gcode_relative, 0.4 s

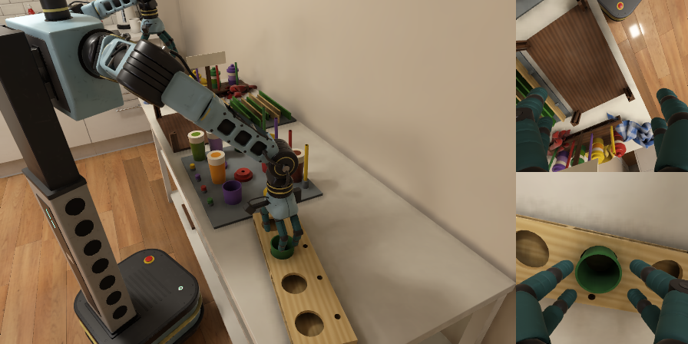R 178 -647 91, 0 0 -100, 38 92 0, 59, tips 19 -38 131, 19 37 131, -19 37 131, -19 -38 131. L 443 198 347, 4 3 -100, -62 78 0, 112, tips 19 66 131, 19 -66 131, -19 -66 131, -19 66 131. Base. Camera -314 -1065 707, 59 59 -55, 68 -73 -5

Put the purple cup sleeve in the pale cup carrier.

T1 G91 G1 X21.1 Y72.5 Z15.5 A0.0 B0.0 C0.0 S60.6
T1 M100 (index) 0.0 1.2 0.0
